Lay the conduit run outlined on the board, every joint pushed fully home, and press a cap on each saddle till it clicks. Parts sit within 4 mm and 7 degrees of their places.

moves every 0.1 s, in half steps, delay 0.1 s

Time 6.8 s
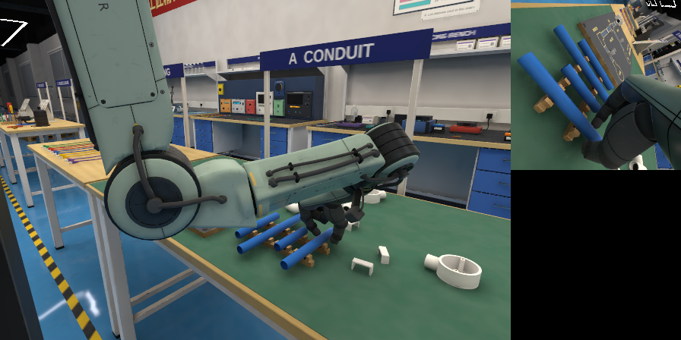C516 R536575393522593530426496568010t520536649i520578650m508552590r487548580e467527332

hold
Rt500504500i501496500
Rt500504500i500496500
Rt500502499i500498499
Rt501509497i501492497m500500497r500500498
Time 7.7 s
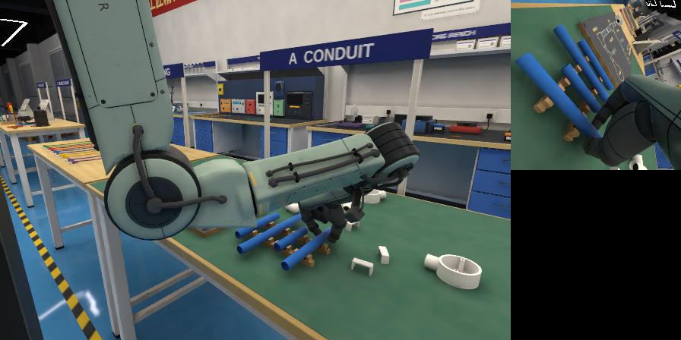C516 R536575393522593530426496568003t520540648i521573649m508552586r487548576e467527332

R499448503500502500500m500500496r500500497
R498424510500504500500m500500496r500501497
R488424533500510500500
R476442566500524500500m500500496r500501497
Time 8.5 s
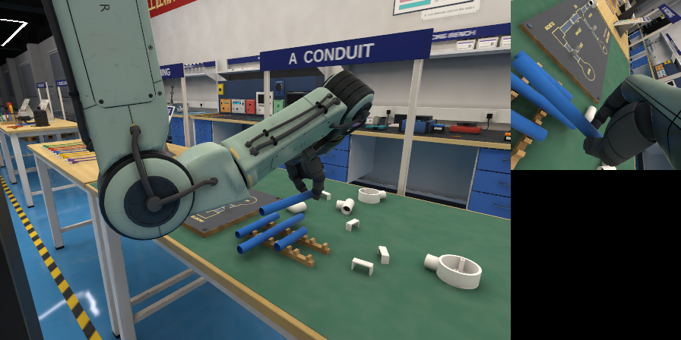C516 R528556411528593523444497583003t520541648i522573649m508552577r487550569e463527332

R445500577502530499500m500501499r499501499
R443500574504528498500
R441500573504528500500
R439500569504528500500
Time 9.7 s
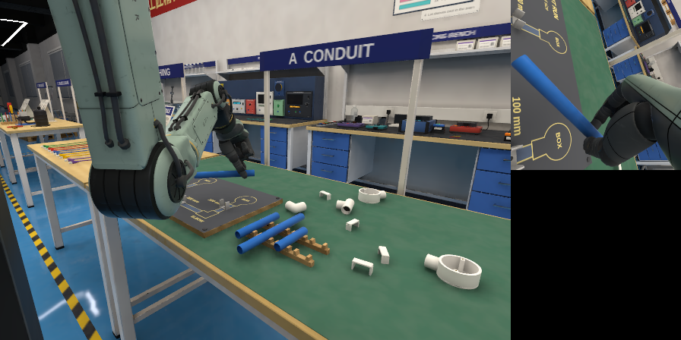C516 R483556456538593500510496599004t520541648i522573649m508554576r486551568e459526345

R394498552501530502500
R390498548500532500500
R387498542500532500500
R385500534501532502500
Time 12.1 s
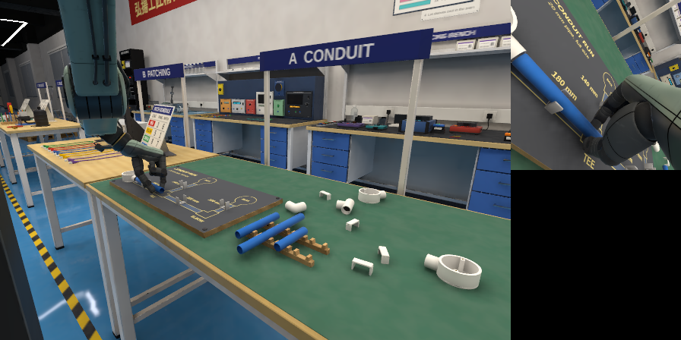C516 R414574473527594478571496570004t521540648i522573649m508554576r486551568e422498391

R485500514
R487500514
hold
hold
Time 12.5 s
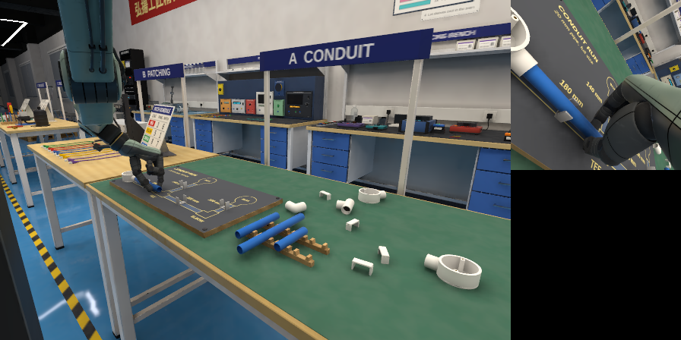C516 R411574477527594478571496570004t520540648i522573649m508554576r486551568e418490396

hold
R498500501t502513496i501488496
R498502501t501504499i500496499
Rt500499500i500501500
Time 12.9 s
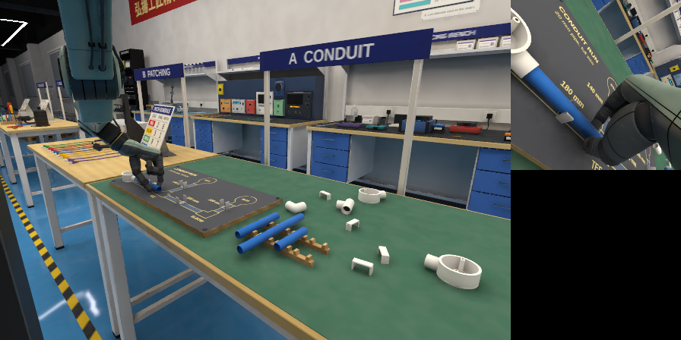C516 R411574477527594478572496570004t520540648i521574649m508554576r486551568e418490396

hold
Rt501499500
Rt501499500i500501500
Rt501497500i500502500
R500498500t501490500i499508500m500499504r500499503
R500480500t501486500i498510500m500499507r501498507
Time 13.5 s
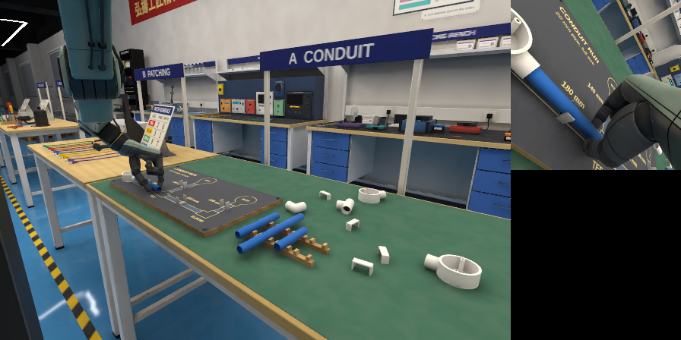C516 R410574477527594478571496570011t520536648i521578650m508554576r486551568e418490396

R503460501t500489500i498507500m500500507r501497508
R510446502500498500500t500496500m500500507r501498508
R518438504499494498500m500500506
R528440506499490498500t500501500m500499505r500500503
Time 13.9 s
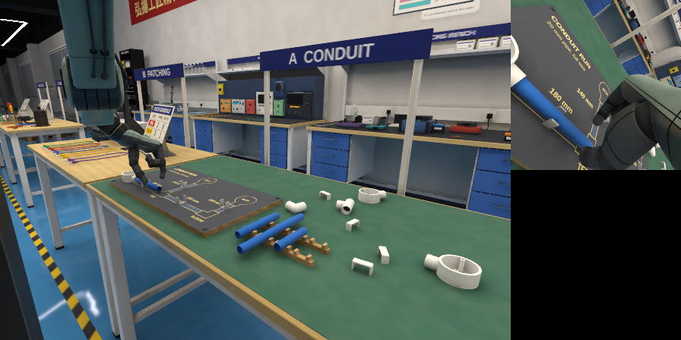C516 R412565478527594479570496571024t520526648i520585650m508553585r487548577e420494393

R554456513497482499500m500500503r500500502
R581472522496472497500m500500502
R604484523498466496500
R618494520498462496500
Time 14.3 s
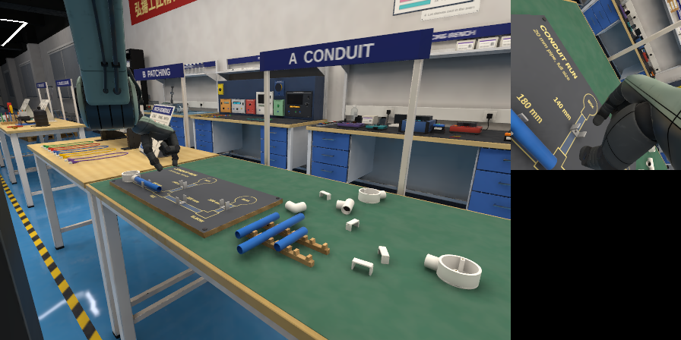C516 R428556482532593483555496584023t520526648i520585650m508552589r487548580e432506386

R624500515498458496500
R624502510500458496500
R626502505500458496500
R628500500500458496500
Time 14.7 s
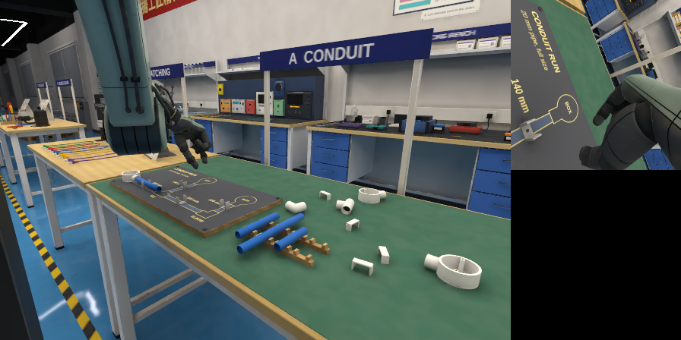C516 R452556485538592492529497596023t520526648i520585650m508552589r487548580e445513378

R624500493500458496500
R622502487501458497500
R620502484501460497500
R613500480503462496500
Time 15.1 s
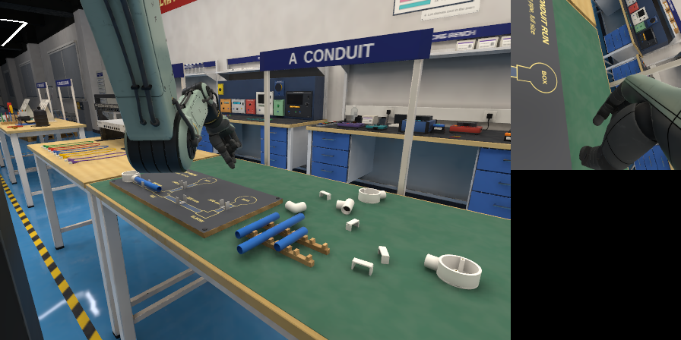C516 R480556484541591504497497600023t520526648i520585650m508552589r487548580e458519368

R609500476503464496500
R604502471500466496500
R603500470500466496500
R603500465501464497500
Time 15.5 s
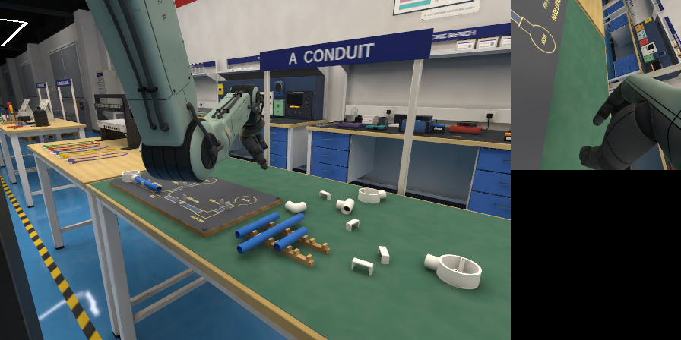C516 R504556479540590516470496595023t520526648i520585650m508552589r487548580e468521362

R603500461501464497500
R605502455501464497500
R607502450501462497500
R610500444501460497500
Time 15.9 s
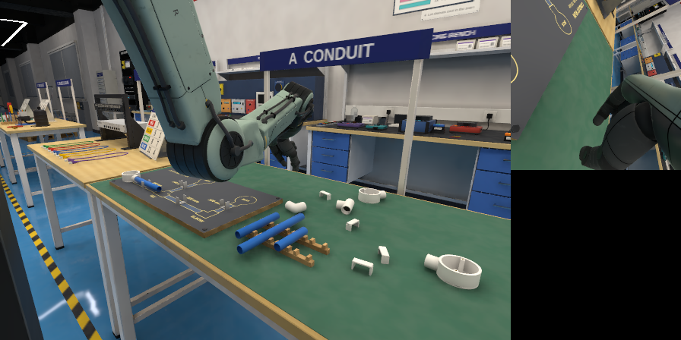C516 R527556470536589529444496583023t520526648i520585650m508552589r487548580e479520361

R612500438501458497500
R609502433501458497500
R606506430501460497500
R593518432501464497500
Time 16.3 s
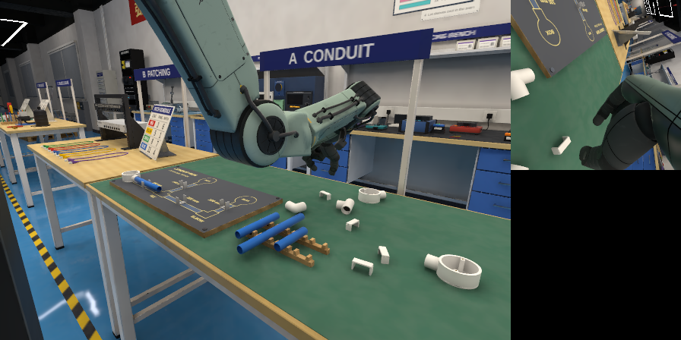C516 R551556457527587541421496561023t520526648i520585650m508552589r487548580e495514362

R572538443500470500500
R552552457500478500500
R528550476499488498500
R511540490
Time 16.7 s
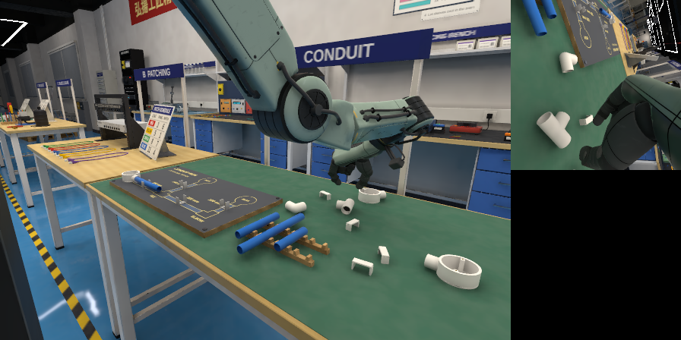C516 R566566445518586548410495543023t520526648i520585650m508552589r487548580e513504363

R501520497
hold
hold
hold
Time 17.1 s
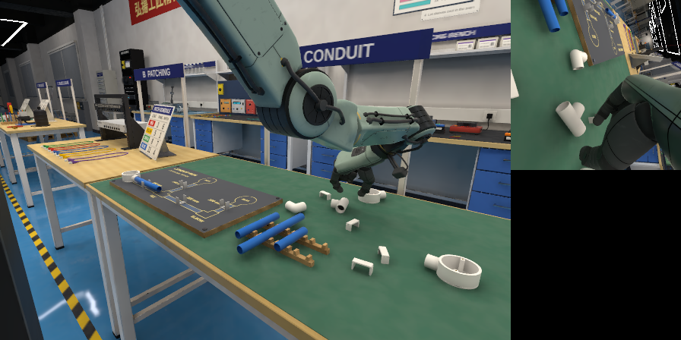C516 R566569445519586547410496543023t520526648i520585650m508552589r487548580e514504363

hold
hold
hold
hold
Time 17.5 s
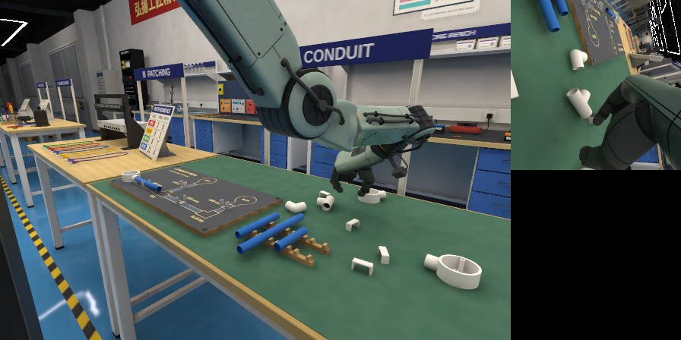C516 R566569445519586547410496543023t520526648i520585650m508552589r487548580e513504363

R488500506500498500500
R473500514
R457500522500496500500
R450500526500496500500
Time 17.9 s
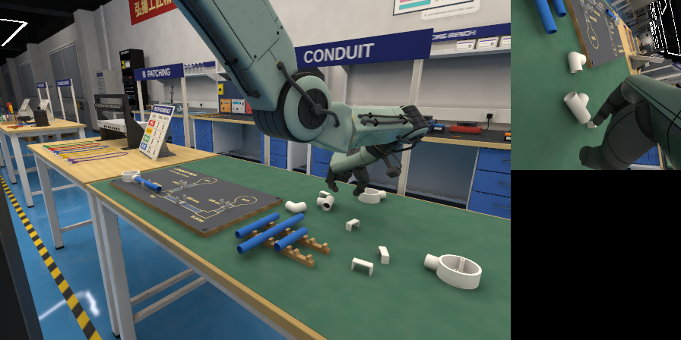C516 R560569448518586547409496541023t520526648i520585650m508552589r487548580e510506364

R455502521500496500500
R467500515
R483500506
R496500502
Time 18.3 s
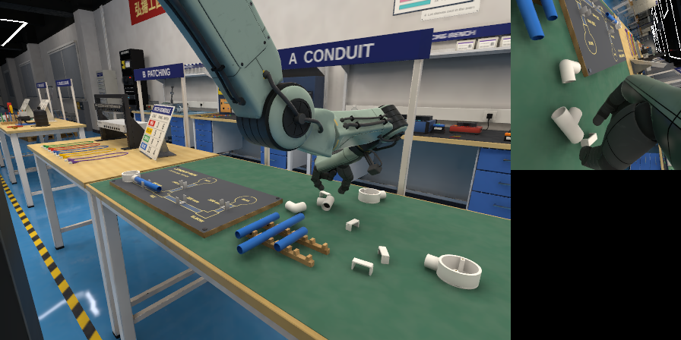C516 R553569451517587547408496540023t520526648i520585650m508552589r487548580e505509364

hold
hold
R500518500
R500534500500498500500
R500538500
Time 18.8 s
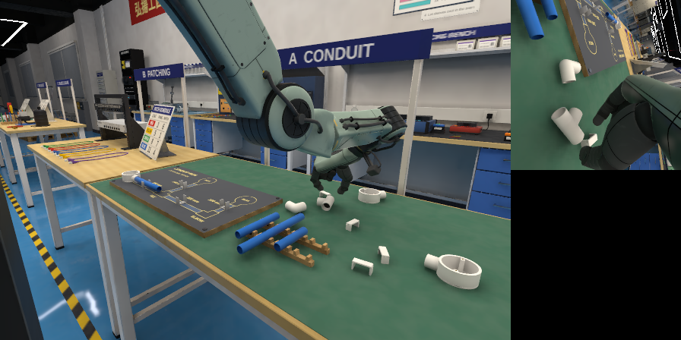C516 R553571451517587547408496540023t520526648i520585650m508552589r487548580e506509364

R500534500
R499522498
hold
R500498500
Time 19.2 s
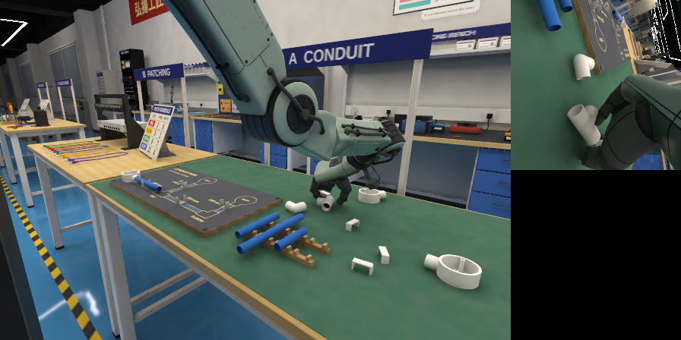C516 R553578451516586548408496539023t520526648i520585650m508552589r487548580e507507365

hold
hold
Rt500504500i501496500
hold
hold
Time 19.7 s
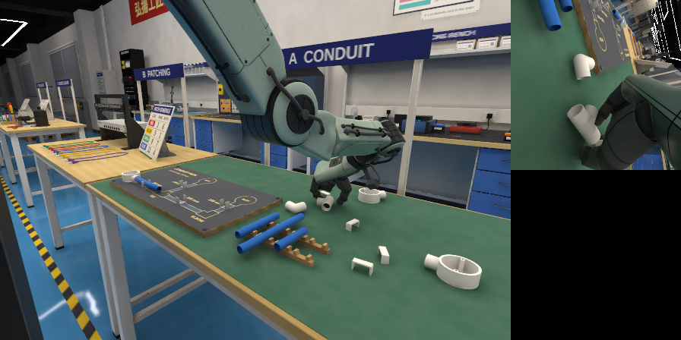C516 R553578451517586547408496539022t520527648i520585650m508552589r487548580e507507365

Rt500503500i500497500
Ri500497500
Rt500503500i500497500
Rt499503500i500497500
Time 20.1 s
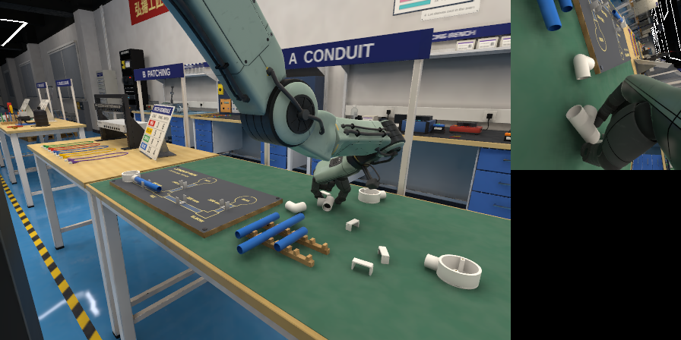C516 R553578451517586547408496539016t520532648i521580650m508552589r487548580e507507366

Rt499503500i500497500
Rt500503500i500497500
Rt500503500i500496500
Rt500502500i500498500
Rt501508498i501492498m500500498r500501497
Rt501515496i502486496m500500496r500500496
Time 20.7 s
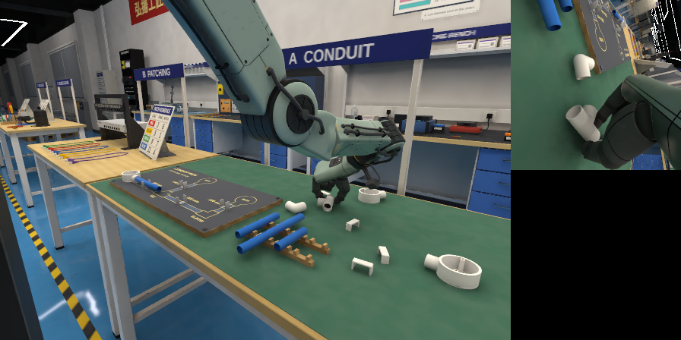C516 R553578451517586547408496539011t519535649i521577650m508552589r487548580e507507365

R500498500t502516495i503484495
R500482500t502517495i503483495m500500496r500500497
R500460500m500500496r500500497
R495432503500502500500t501516496m500500496r500500497
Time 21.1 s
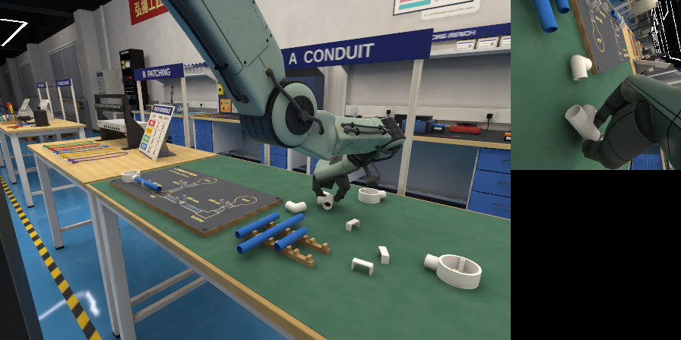C516 R553575451517586547408496539009t520537648i521576650m508553584r487548575e507508365

R486416507500506500500m500500496r500500497
R463428519500516500500m500500496r500501497
R441452530498526501500
R423468537500532500500t502517495m500500497r500501497
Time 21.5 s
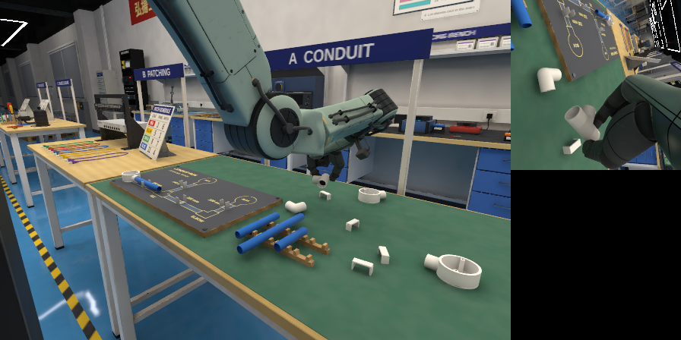C516 R546558455522587544413497550009t519536648i521576650m509553579r487549571e497514362

R402484546500540500500
R387496547500546500500m500501498r499501498
R388500539502546499500
R394500534504544500500r500502499
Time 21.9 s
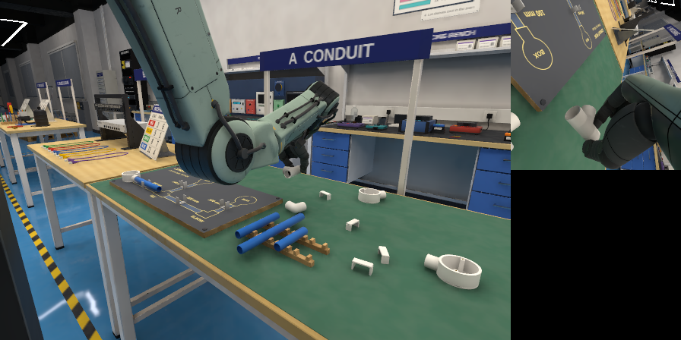C516 R526556463534587535431497572009t519536648i521576650m509553576r486550568e483520358

R402500528504540500500
R406500523502538499500
R410502521502538499500
R411502519502536499500
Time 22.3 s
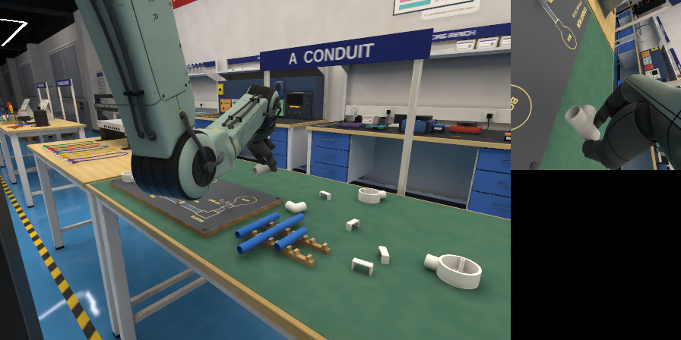C516 R505556469544587524457497590009t519536648i521576650m509554576r487552568e469524352

R411500514502536499500
R412500512500536500500
R412500507500536500500
R411498505502536499500
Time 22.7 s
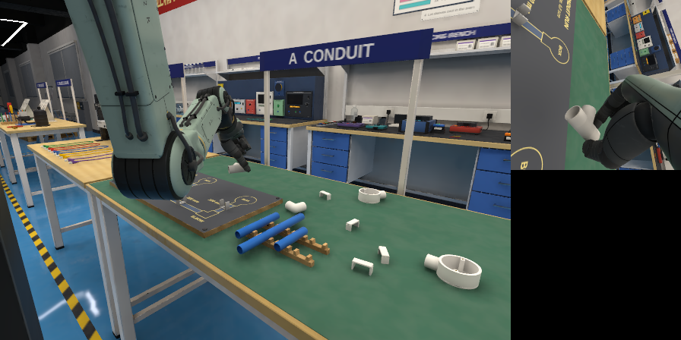C516 R483556471549586509487497599009t519536648i521576650m509554576r487552568e460525352

R407498503501538502500
R399500500501544502500
R394500496500548500500
R385500491500550500500
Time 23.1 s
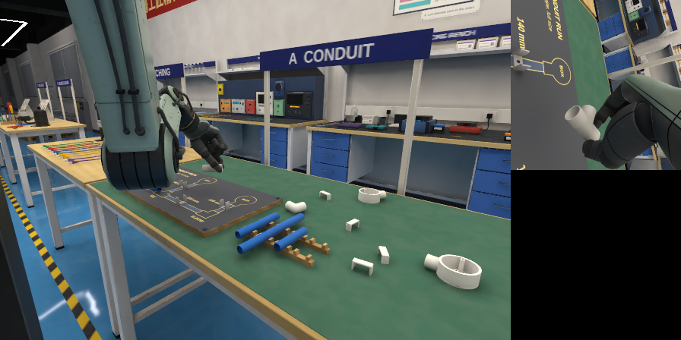C516 R465556470550587496515496599009t519536648i521576650m509554576r487552568e454523358

R380500485498552501500
R383504477498554501500
R392514472498552501500
R413538475498542501500t503517495
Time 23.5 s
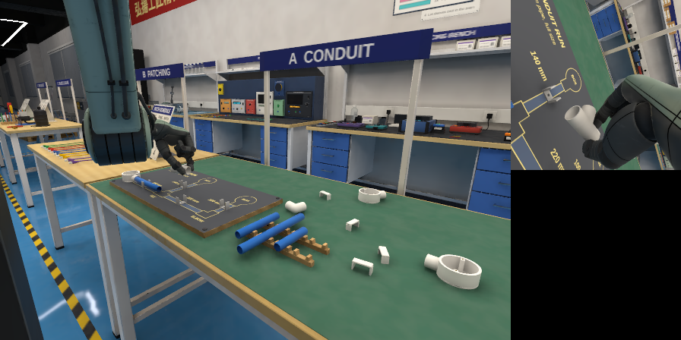C516 R439557465545587478552495585009t519536648i521576650m509554576r487552568e439516371

R438558480498532501500
R469558487496518502500
R489544497
R497524499
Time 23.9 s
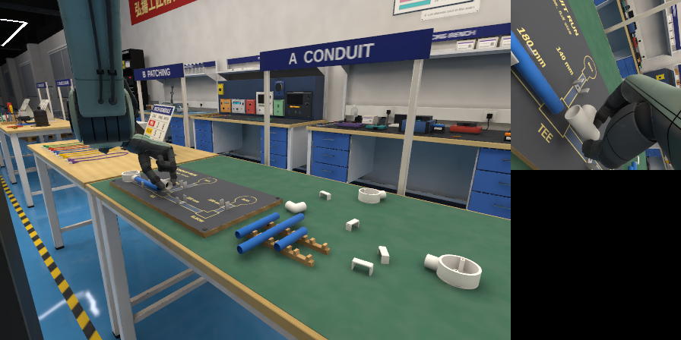C516 R427568461540586468568496573009t520536648i521576650m509554576r487552568e429508380

R500506500501500502500
hold
hold
R504504500502506504500
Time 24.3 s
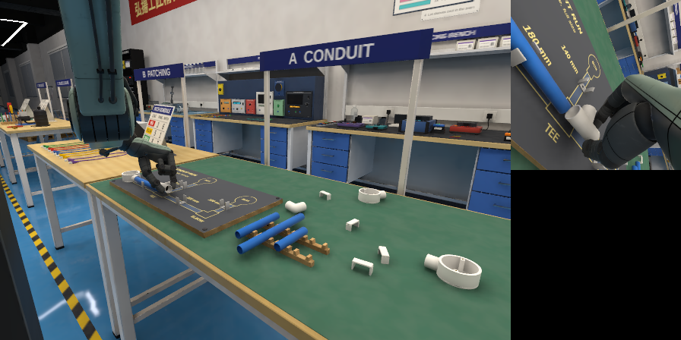C516 R427570461539586468568496573009t520536648i521576650m509554576r487552568e429508381

R509508500505510506500
R506514499
R502520499501504502500
R496516505
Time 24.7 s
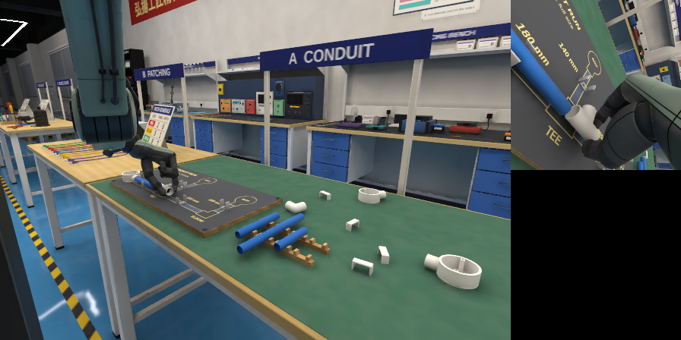C516 R428573461535588469572496570009t520536648i521576650m509554576r487552568e430508381

R490506512
R485502514
R484502513
R485500510
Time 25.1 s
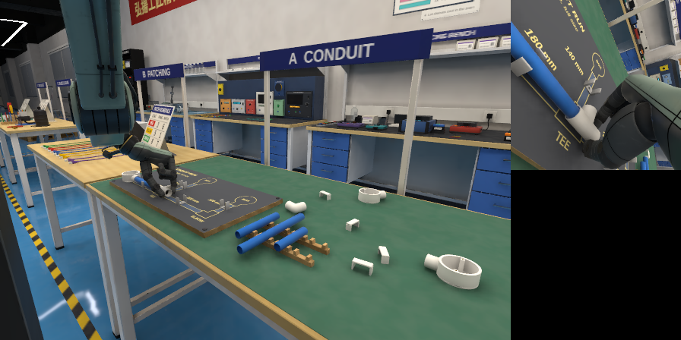C516 R425574464535588468572496569009t519536648i521576650m509554576r487552568e427504385

R485500510
hold
hold
hold
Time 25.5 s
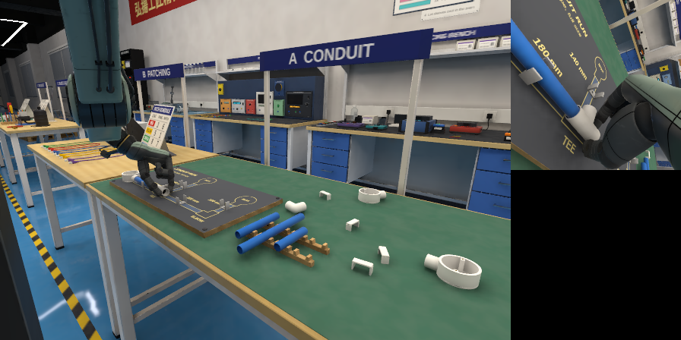C516 R423574465535588468572496569009t520536648i521576650m509554576r487552568e425502387

R500502500t502513497i501487497
R498504501t501504499i501496499
Rt500499500i501500500
Ri500501500
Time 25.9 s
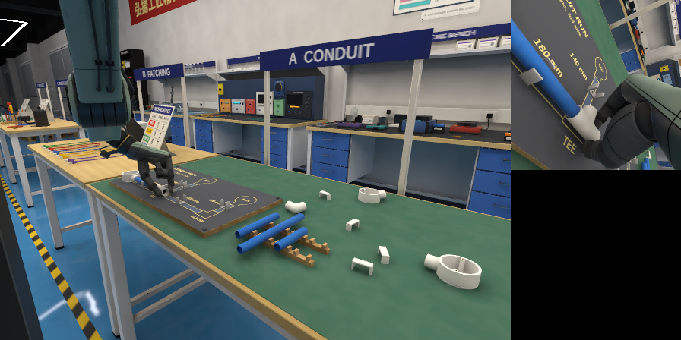C516 R423574465535588468572496569011t519535648i521577650m509554576r487552568e425502387

Rt501499500
Rt501499500i500501500
Rt501497500i500503500
R502498499t500493500i499507499m500500502r500499503
R502482499i499508499m500499508r500499506
R503462501m500498509r500499506
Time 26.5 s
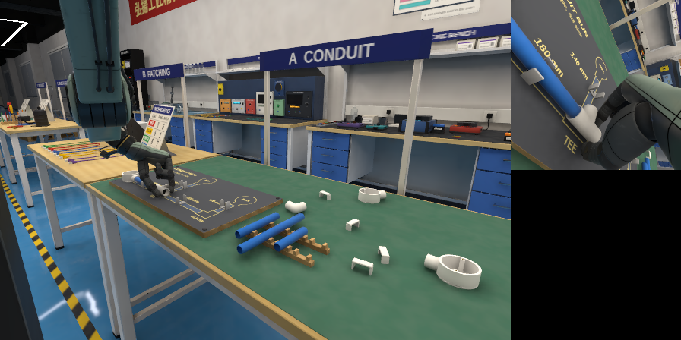C516 R423574465535588468572496569016t520532648i521581650m509554576r487552568e425502387

R509440500500496500500i500501500m499499509r500499506
R517428498500492500500m499500506r500498505
R538440494500488500500m500500503r500498505
R559462492500480500500m500501502
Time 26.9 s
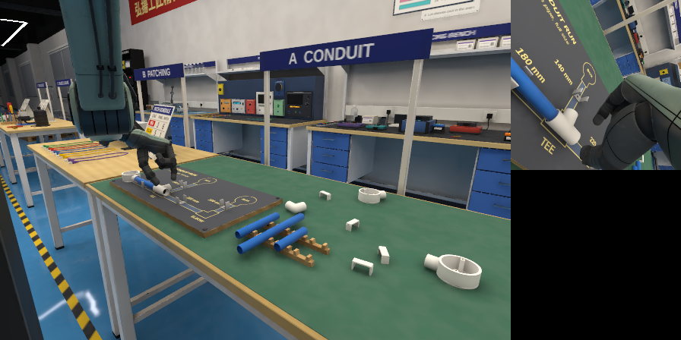C516 R425562465535589470570496571022t519528648i520586650m508552587r487550576e428506383

R571478489500474500500
R579486484500470500500
R587494478500468500500
R595500471501464502500
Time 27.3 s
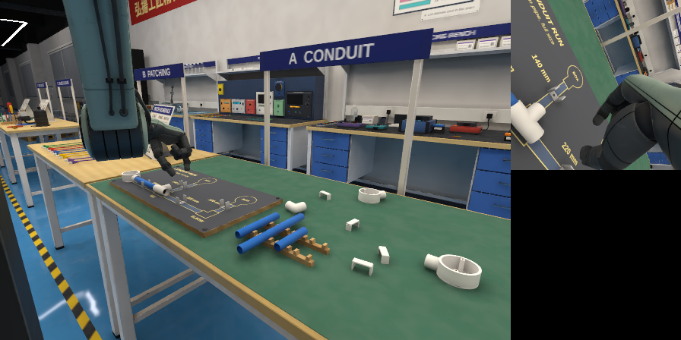C516 R442556463540589479553497585023t519527648i520585650m508553589r487548579e442518367

R602502466503460501500
R605502460503458501500
R603500456501458502500
R595500453501458502500
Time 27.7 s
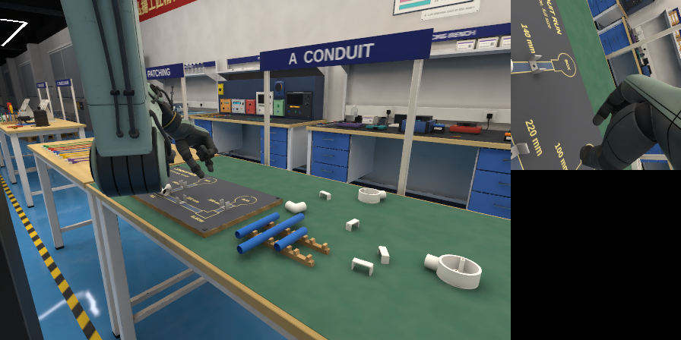C516 R461556457543590491528497596023t519527648i520585650m508553589r487548579e453525351

R585502454501462502500
R576502455501466502500
R571500455500468500500
R564500454500468500500
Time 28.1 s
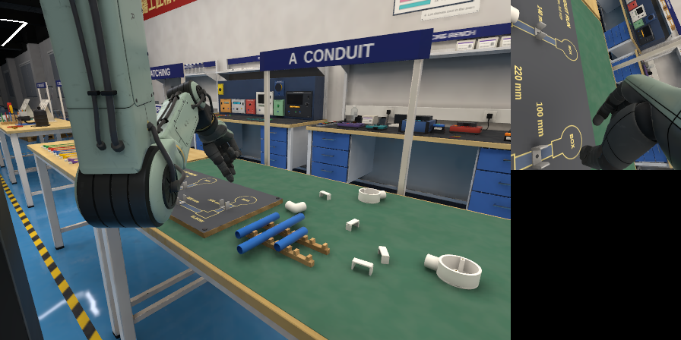C516 R481556447541591504499497600023t519527648i520585650m508553589r487548579e459527333

R559500454501468502500
R558500455501470502500
R556502451498470501500
R553502450498470501500
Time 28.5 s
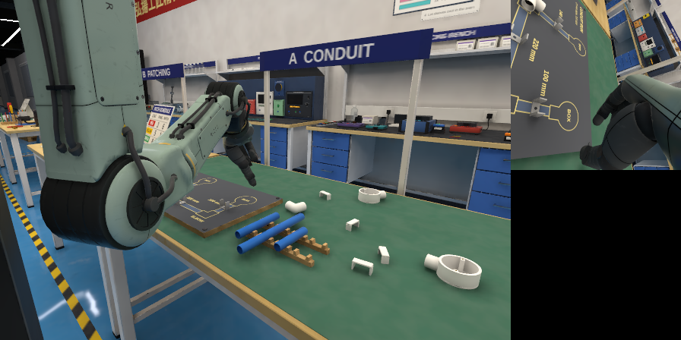C516 R494556438538591514475495597023t519527648i520585650m508553589r487548579e457527323

R551502449498470501500
R551500447496468502500
R550502443496466502500
R550504440496466502500
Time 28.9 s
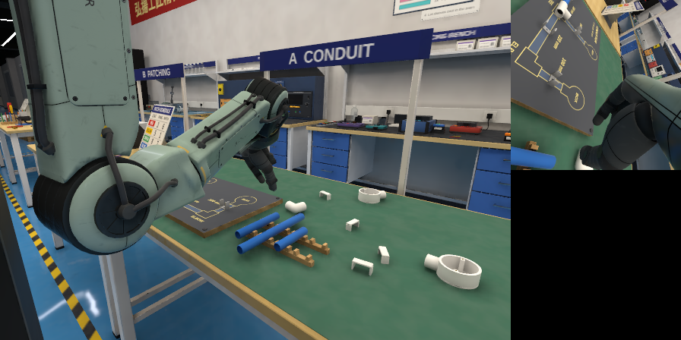C516 R505556426533592523452495588023t519527648i520585650m508553589r487548579e455527324

R548514440496466502500
R543534440496466502500
R532548452496474500500
R517548476496486500500
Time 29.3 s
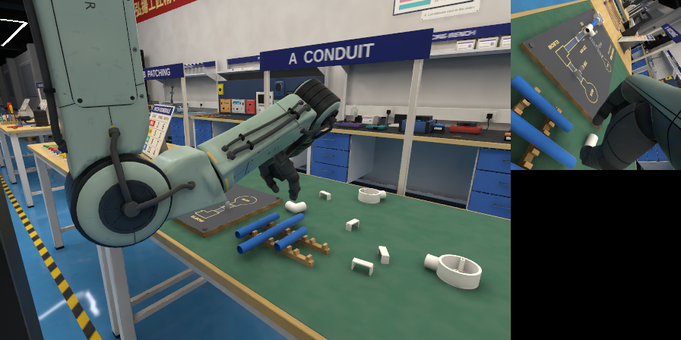C516 R515559413525592531431494572023t519527648i520585650m508553589r487548579e458527328

R504536491
hold
hold
hold
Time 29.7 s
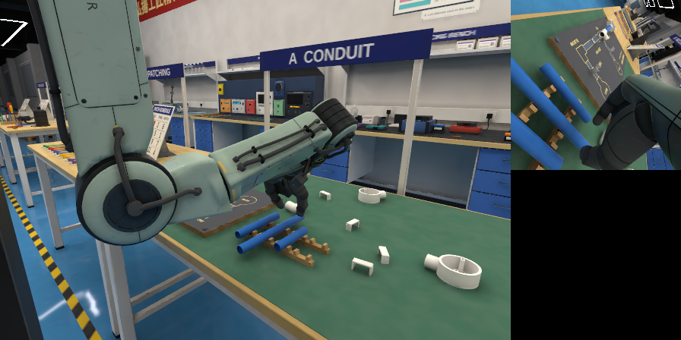C516 R518566410523592531427495568023t519527648i520585650m508553589r487548579e459527329

hold
R500520500t500503500i500498500
R501538502t500501500i499500500
R500540500t500507499i500494499m500500499r500500499
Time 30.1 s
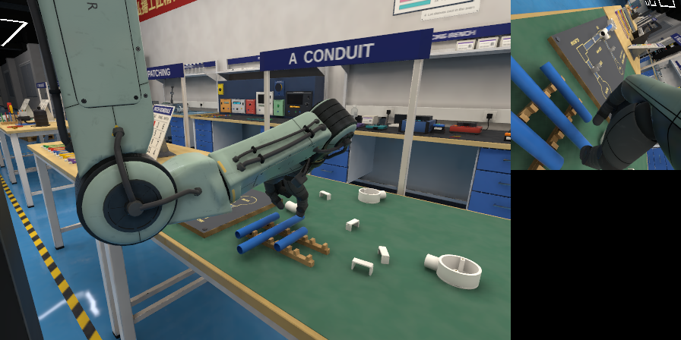C516 R518568410523593530427496568022t519528648i520585650m508553589r487548579e459527329

R500534500t500501500i500499500m500500501r500500501
R499522498t500502500i500499500m500500501
Rt501507499i501494499m500500498r500500498
Rt500499501i500499501m500500501r499500500
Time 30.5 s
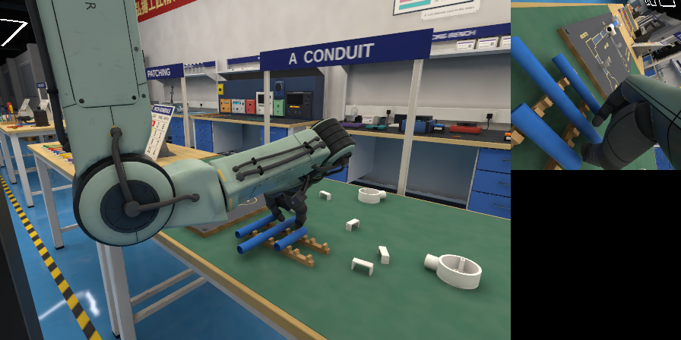C516 R518576410523593530427496568017t520531648i520583649m508552589r487548580e459527329

Rt500503500i500497500m500500499r500500499
Rt499497501i499503501m500500502r500500501
Rt500503500i500498500
Rt500504500i500496500r500500501
hold
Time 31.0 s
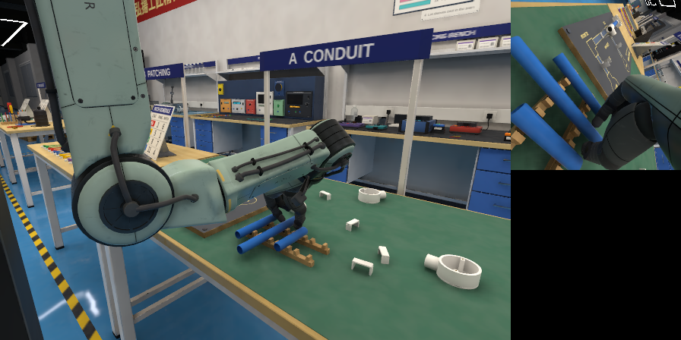C516 R518576410523593530427496568014t520533649i520581650m508552589r487548579e459527329

Rt500504500i501495500
Rt500503500i501496500
Rt500503500i501496500
Rt500499500i499500500
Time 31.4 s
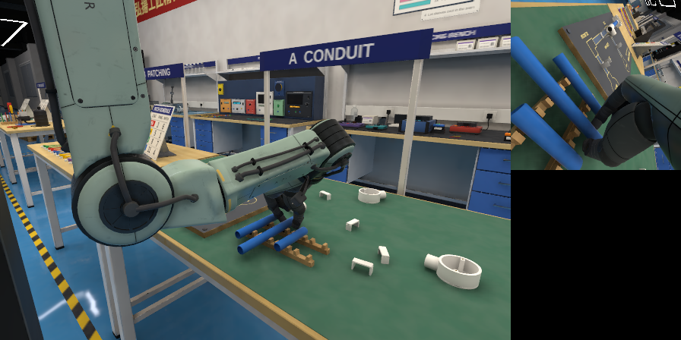C516 R518575410523593530427496568006t520538649i521576650m508552590r487548580e459527329

Rt500506498i500494498m500500498r500500499
Rt501513496i502487496m500499496r500500496
R500496500t501519494i503482494
R500482500m500500496r500500496
